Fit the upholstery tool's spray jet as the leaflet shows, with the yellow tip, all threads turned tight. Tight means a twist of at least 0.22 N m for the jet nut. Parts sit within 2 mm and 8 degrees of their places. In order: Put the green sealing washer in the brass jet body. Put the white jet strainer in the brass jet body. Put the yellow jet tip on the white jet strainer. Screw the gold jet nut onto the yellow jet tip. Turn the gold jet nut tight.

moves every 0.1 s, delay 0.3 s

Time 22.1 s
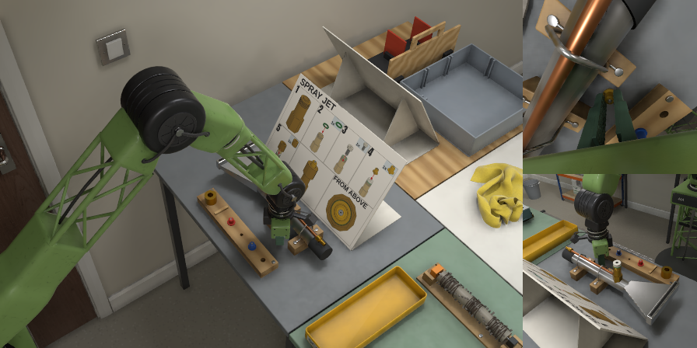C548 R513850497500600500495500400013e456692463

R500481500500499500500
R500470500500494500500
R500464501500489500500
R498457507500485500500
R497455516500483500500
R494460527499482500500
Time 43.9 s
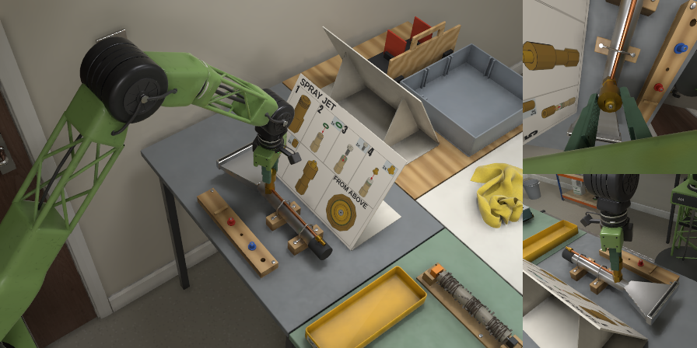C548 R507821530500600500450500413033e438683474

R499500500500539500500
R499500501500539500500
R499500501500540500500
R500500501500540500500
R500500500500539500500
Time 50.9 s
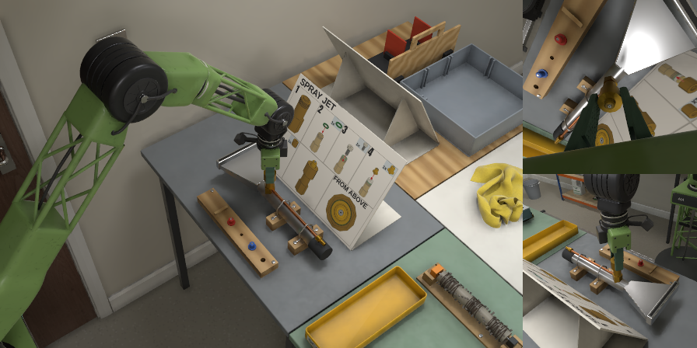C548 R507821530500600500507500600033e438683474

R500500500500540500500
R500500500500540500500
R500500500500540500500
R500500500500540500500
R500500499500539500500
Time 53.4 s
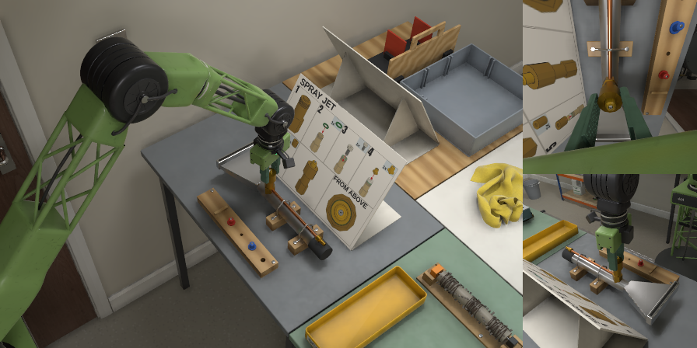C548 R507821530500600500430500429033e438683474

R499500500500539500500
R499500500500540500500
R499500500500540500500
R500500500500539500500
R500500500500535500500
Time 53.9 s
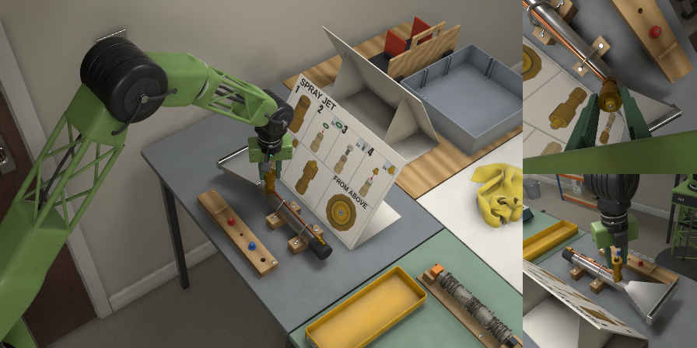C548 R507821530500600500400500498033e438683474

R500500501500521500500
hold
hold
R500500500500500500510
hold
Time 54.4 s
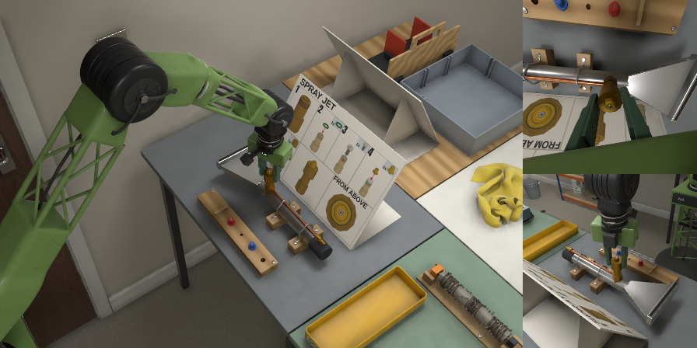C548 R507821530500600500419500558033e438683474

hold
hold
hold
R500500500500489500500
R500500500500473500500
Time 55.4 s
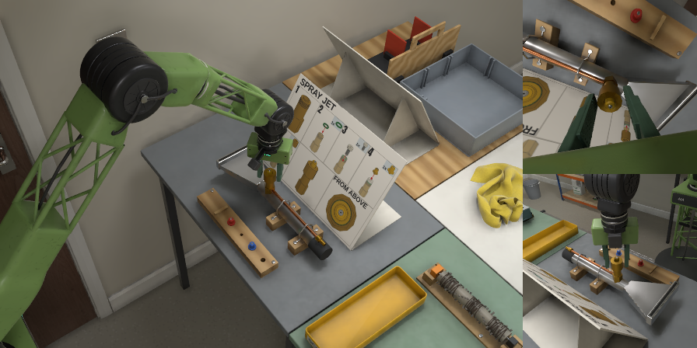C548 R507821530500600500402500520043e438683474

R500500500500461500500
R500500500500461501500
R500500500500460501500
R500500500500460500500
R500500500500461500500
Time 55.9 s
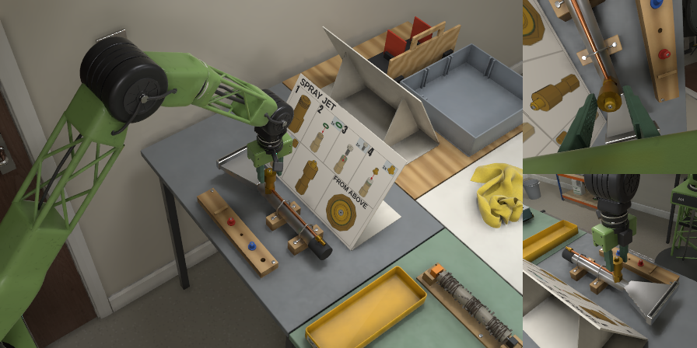C548 R507821530500600500416500446043e438683474

R500500500500461500500
R500500500500460500500
R500499500500460500500
R500500500500461500500
R500501500500461500500
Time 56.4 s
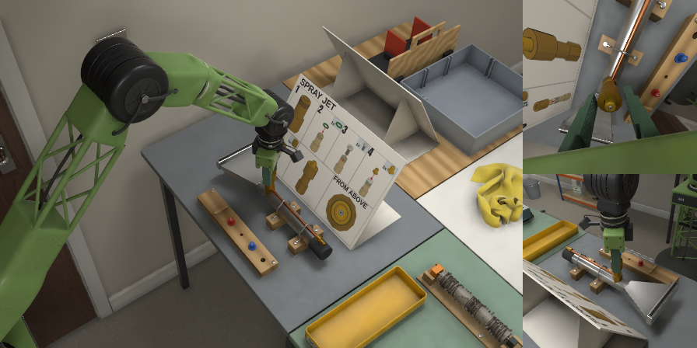C548 R507821530500600500477500403043e438683474

R500500500500460500500
R500500500500460500500
R500500500500461500500
R500500500500461500500
R500500500500461500500
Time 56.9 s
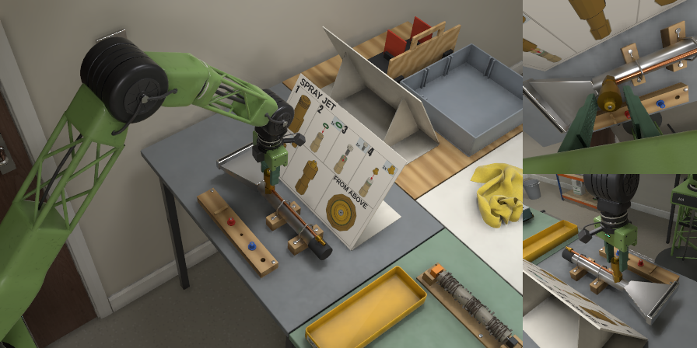C548 R507821530500600500552500414043e438683474

R500500500500461500500
R500500500500460500500
R500500500500460500500
R500500500500461500500
R500500500500461500500
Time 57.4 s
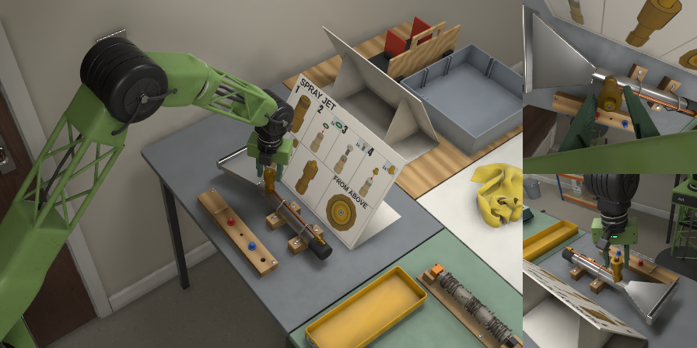C548 R507821530500600500597500474043e438683474

R500500500500460500500
R500500500500460500500
R500500500500461500500
R500500500500461500500
R500500500500460500500
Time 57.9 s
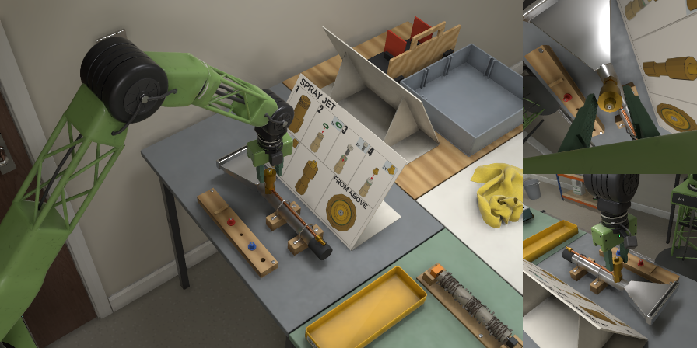C548 R507821530500600500587500549043e438683474

R500500500500460500500
R500500500500461500500
R500500500500461500500
R500500500500461500500
R500500500500461500500
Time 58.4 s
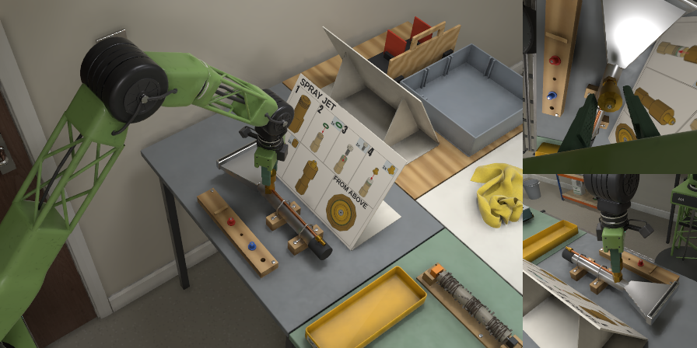C548 R507821530500600500529500596043e438683474

R500500500500465500500
R500500500500481500500
R500500500500495500500
hold
R500500500500500500460
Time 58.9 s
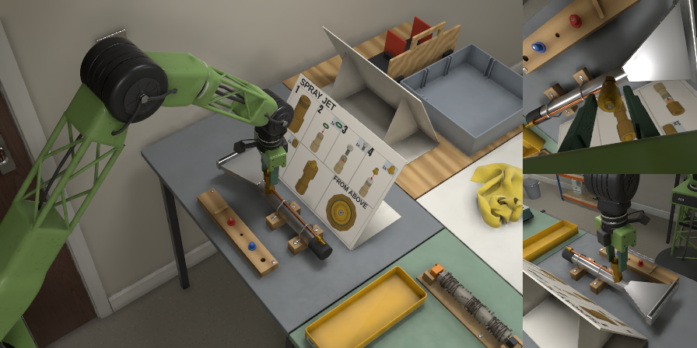C548 R507821530500600500461500592043e438683474

R500500500500500500460
R500500500500500500460
R500500500500500500465
hold
hold
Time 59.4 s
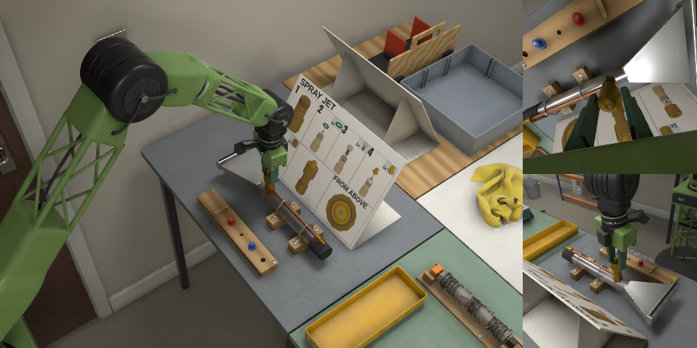C548 R507821530500600500459500591034e438683474

R500500500500505500500
R500500500500521500500
R500500500500534500500
R500500500500539500500
R500500500500540500500
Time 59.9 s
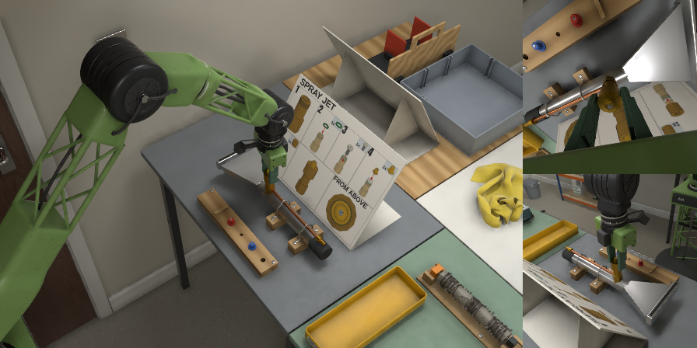C548 R507821530500600500467500594034e438683474

R500500500500540500500
R500500500500539500500
R500500500500539500500
R500500500500540500500
R500500500500540500500
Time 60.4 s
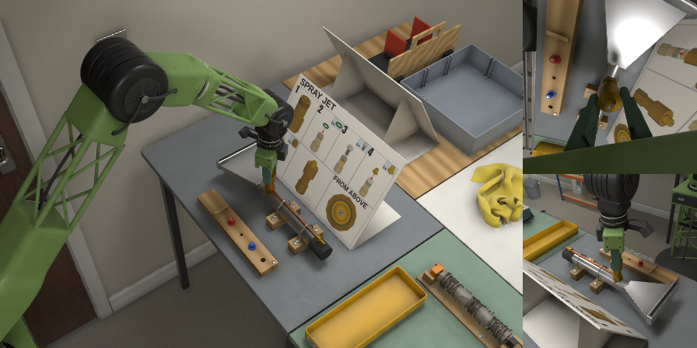C548 R507821530500600500540500592034e438684474

R500500500500539500500
R500500500500539500500
R500500499500540500500
R500500499500540500500
R500500499500539500500
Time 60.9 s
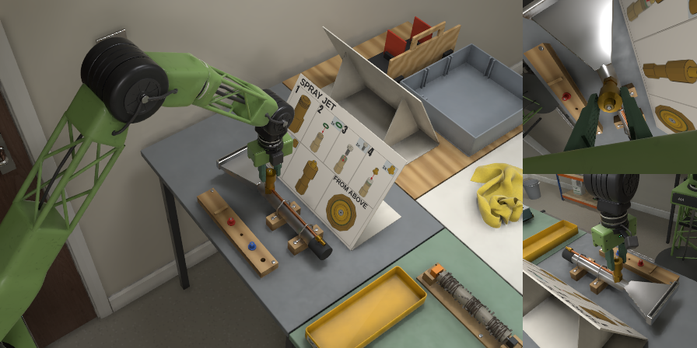C548 R507821530500600500592500538034e439684474

R500500500500539500500
R499500500500540500500
R499500499499540500500
R500500499499540500500
R500500499500540500500
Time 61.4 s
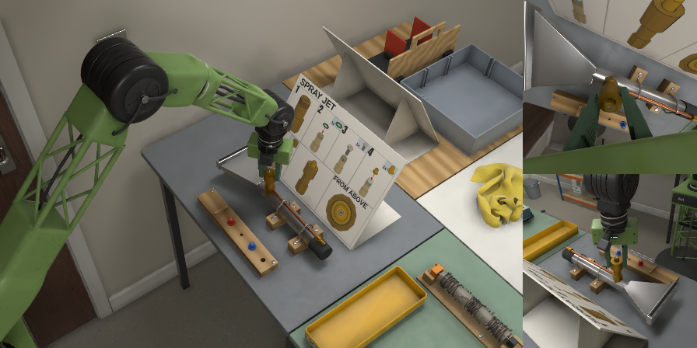C548 R507821530500600500593500463034e439684474

R499500500500539500500
R499500500500539500500
R499500500500540500500
R499500499500540500500
R499500500500539500500
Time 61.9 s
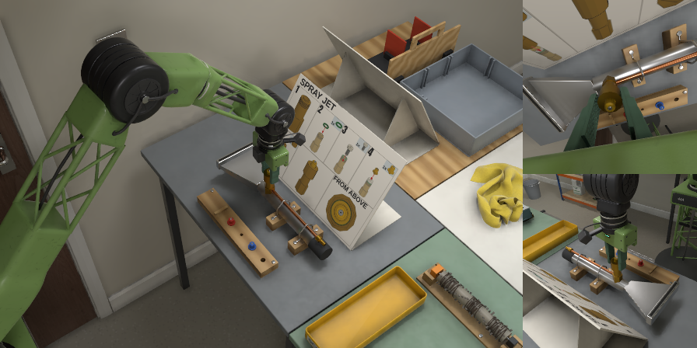C548 R507821530500600500541500409034e439684474

R499500500499539500500
R499500500499540500500
R499500500500540500500
R499500500500539500500
R499500500500539500500
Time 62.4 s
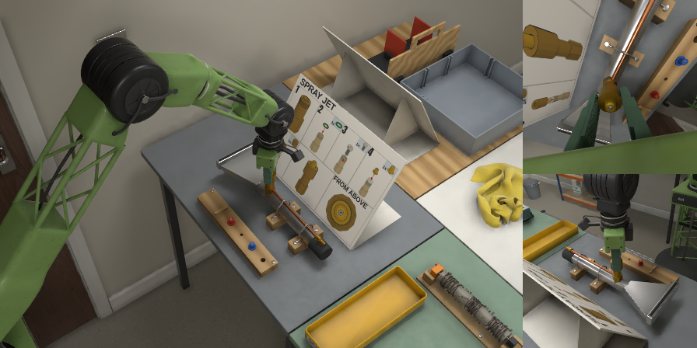C548 R507821530500600500466500406034e439684474

R499500500500540500500
R499500500500540500500
R499500500500539500500
R499500500500539500500
R499500500500540500500
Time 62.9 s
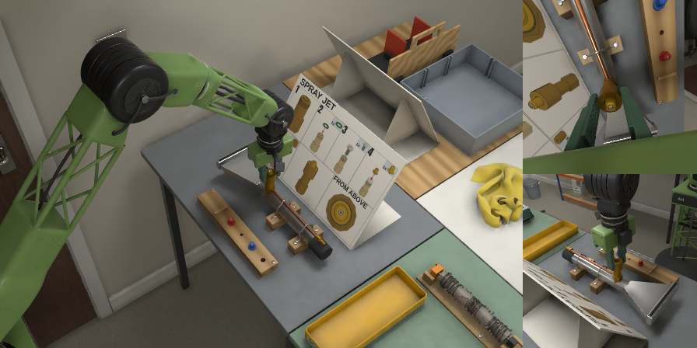C548 R507821530500600500410500457034e439683474

R499500500500540500500
R500500500500539500500
R500500500500538500500
R500500500500526500500
R500500501500510500500
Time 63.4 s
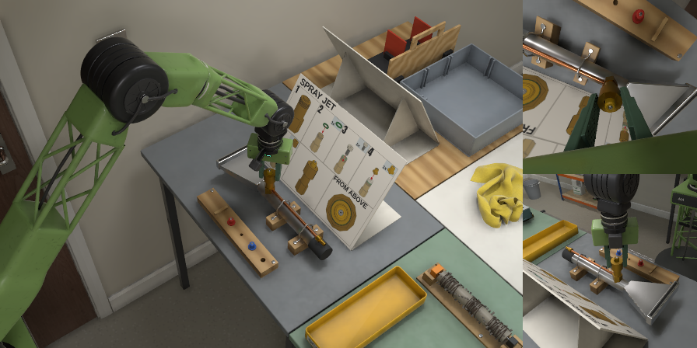C548 R507821530500600500405500532034e438683474

hold
R500500500
R500500500500500500510
R500500500500500500509
hold
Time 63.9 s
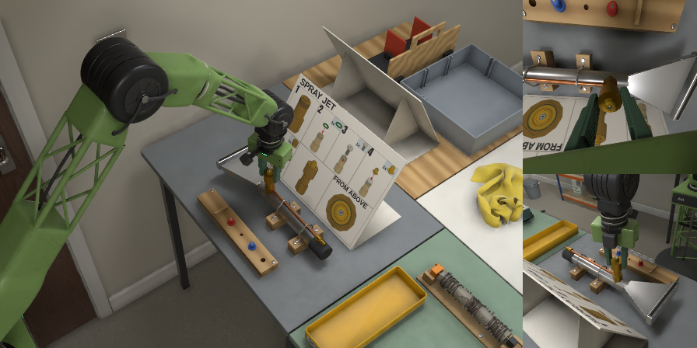C548 R507821530500600500419500559034e439684474

hold
R500500500500498500500
R500500500500486500500
R500500500500470500500
R500500500500462500500
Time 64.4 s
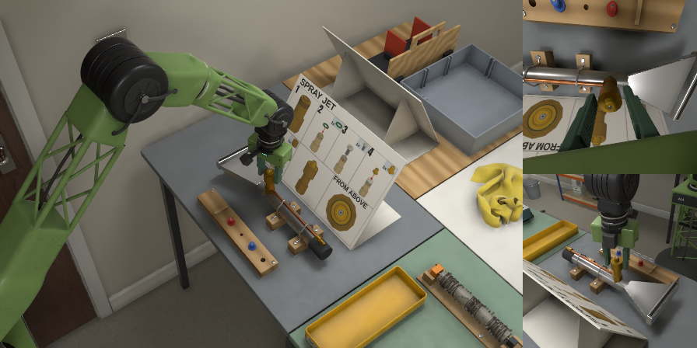C548 R507821530500600500419500559043e438684474

R500500500500461500500
R500500500500461500500
R500500500500461500500
R500500500500461500500
R500500500500460500500
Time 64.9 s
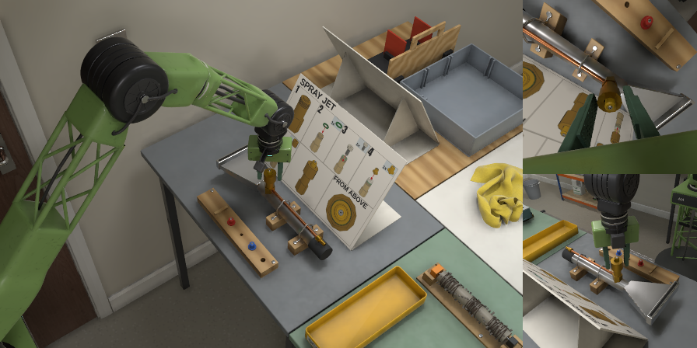C548 R507821530500600500400500502043e438684474

R500500500500460500500
R500500500500461500500
R500500500500461500500
R500500500500461500500
R500500500500461500500
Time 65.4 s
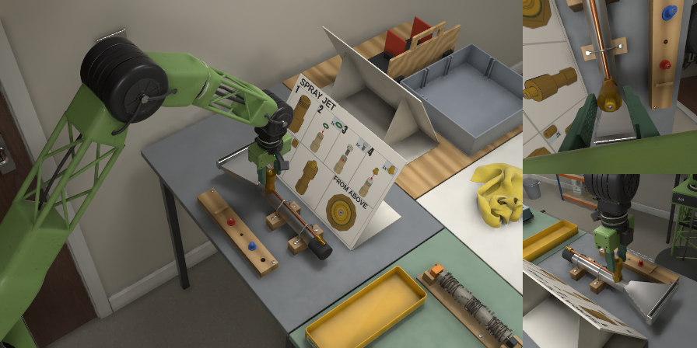C548 R507821530500600500427500432043e438683474

R500500500500461500500
R500500500499460500500
R500500500499460500500
R500500500500461500500
R500500500500461501500
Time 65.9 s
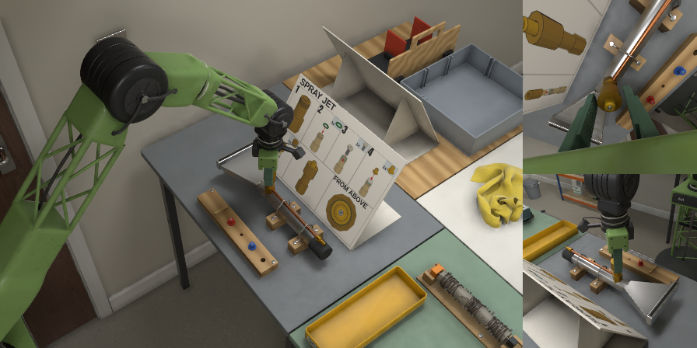C548 R507821530500600500495500400043e438683474

R500500500500461501500
R500500500500461500500
R500499500500461500500
R500500500500460500500
R500501500500460500500
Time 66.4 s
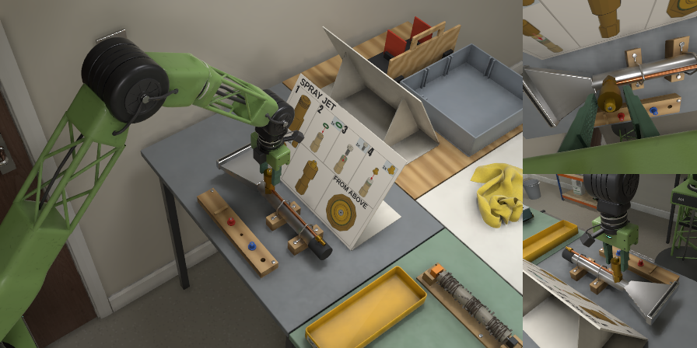C548 R507822530500600500565500424043e439684474

R500500500500461500500
R500500500500461500500
R500500500500461500500
R500499500500461500500
R500500500500470500500
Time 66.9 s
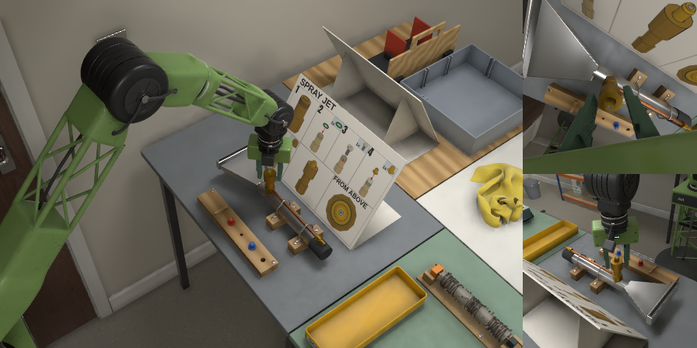C548 R507822530500600500600500491043e439684474

R500501500500486500500
R500500500
hold
R500500500500500500460
R500500500500500500460
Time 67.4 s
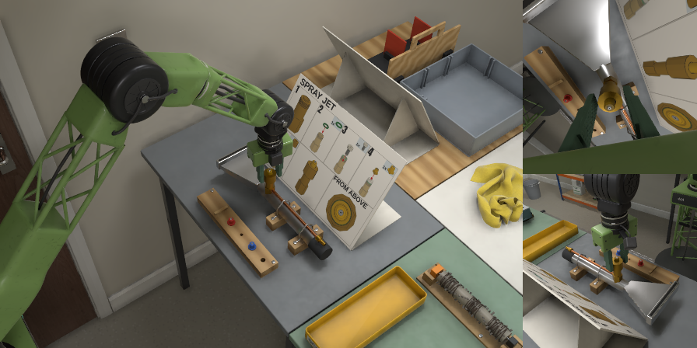C548 R507822530500600500591500541043e438684474

R500500500500500500460
R500500500500500500466
hold
hold
R500500500500510500500
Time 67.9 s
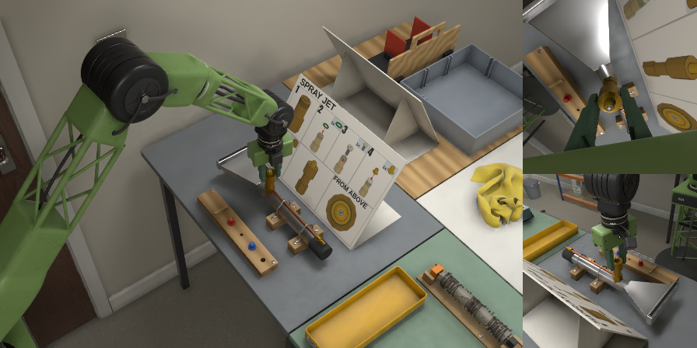C548 R507822530500600500591500541033e438684474

R500500500500526500500
R500500500500536500500
R500500500500539500500
R500500500500539500500
R500500500500539500500
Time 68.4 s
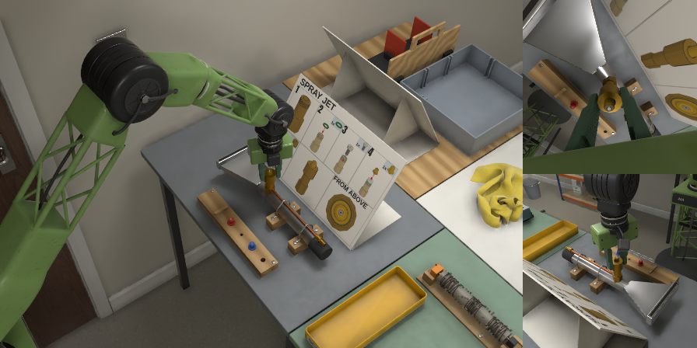C548 R507822530500600500599500515033e439684474

R500500500500540500500
R500500500500540500500
R500500500500539500500
R500500500500539500500
R500500500500540500500
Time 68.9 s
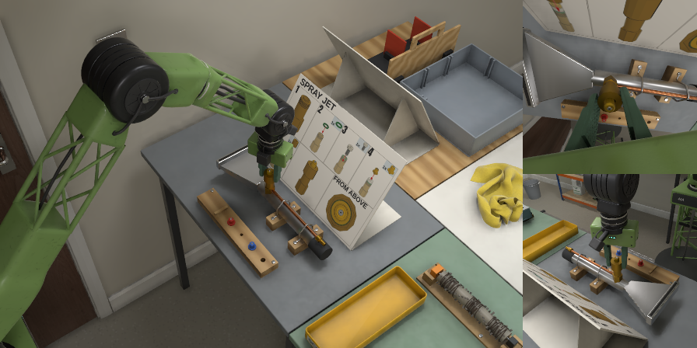C548 R507822530500600500582500442033e439684474

R500500500500540500500
R499500500500539500500
R499500500500539500500
R500500500500540500500
R500500500500540500500
